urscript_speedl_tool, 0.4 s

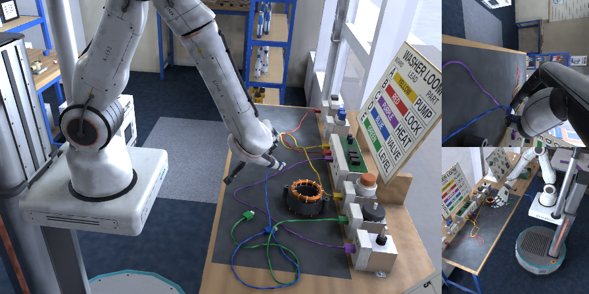R 181 611 917, 65 70 30, -38 -4 92, 4, tips 21 47 176, 22 82 178, 10 64 89, -15 61 79, -31 59 72. Base. Camera 1555, 1 52 85, 100 -3 0

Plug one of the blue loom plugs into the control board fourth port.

speedl(in_tool([-0.119, 0.052, 0.113, 0.52, -0.02, 0.50]), a=5)
rq_move(255)
set_thumb([0.000, 0.000, 0.000])
set_index([0.000, 0.000, 0.000])
set_middle([0.000, 0.000, 0.000])
set_ring([0.000, 0.000, 0.000])
set_little([0.000, 0.000, 0.000])
set_base([0.000, 0.000, 0.000])
